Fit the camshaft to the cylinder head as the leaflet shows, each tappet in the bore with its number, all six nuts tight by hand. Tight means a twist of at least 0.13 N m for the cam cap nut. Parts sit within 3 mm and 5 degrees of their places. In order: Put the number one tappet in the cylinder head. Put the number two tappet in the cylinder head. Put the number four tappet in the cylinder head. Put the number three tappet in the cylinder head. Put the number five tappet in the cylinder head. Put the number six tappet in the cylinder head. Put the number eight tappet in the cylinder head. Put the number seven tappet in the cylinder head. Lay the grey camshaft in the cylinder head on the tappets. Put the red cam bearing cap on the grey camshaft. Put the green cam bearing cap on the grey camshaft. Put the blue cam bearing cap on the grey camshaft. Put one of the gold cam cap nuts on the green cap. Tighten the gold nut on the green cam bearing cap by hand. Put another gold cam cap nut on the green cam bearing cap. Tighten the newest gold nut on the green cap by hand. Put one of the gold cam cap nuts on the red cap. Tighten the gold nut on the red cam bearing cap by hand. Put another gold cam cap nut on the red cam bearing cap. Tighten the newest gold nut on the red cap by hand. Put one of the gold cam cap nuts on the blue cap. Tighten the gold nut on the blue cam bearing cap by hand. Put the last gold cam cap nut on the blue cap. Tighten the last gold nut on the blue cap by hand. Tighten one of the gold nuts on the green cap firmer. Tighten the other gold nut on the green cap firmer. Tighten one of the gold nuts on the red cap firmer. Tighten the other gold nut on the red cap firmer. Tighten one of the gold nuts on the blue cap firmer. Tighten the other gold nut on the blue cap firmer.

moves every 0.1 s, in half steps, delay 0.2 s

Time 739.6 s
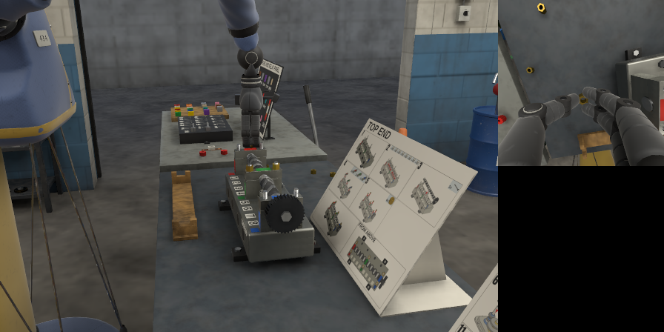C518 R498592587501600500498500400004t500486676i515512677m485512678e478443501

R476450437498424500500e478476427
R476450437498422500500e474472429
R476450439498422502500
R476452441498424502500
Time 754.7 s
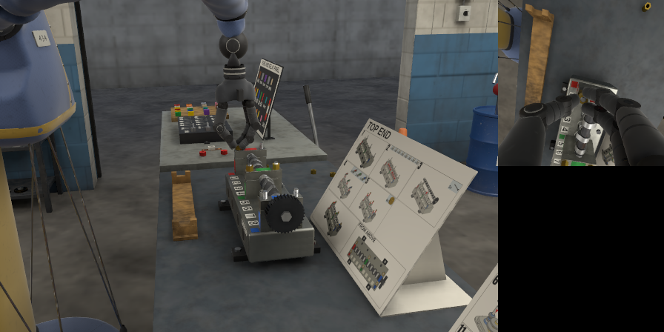C518 R488583555500600500596500529003t500487676i515512677m485512677e472465454

Rt500497499i500505500m500505500
Rt500496499i500505500m500505500
Ri500505500
Ri500503500
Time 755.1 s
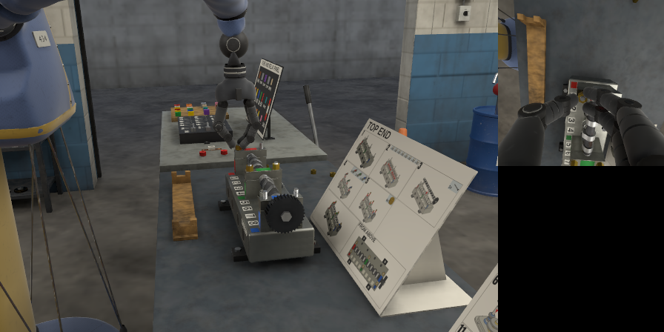C518 R488582555500600500597500522008t500484676i515514677m485515677e471462454

R498498502500484500500m500502500
R498498502500448500500t500499501i500501501
R498496500498416500500i500501501e498488498
R500496500498404500500t500499501
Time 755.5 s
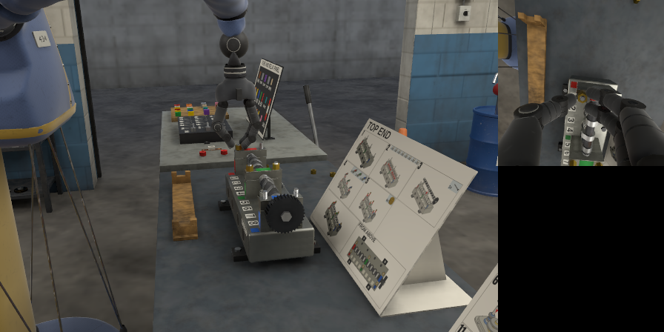C518 R488582555500600500596500527015t500481675i515518677m485518677e471462454

R500496500500402498500e496484500
R500498500500402500500t500499500
R500498500500402500500
R500498502498402500500m500501501e498482504
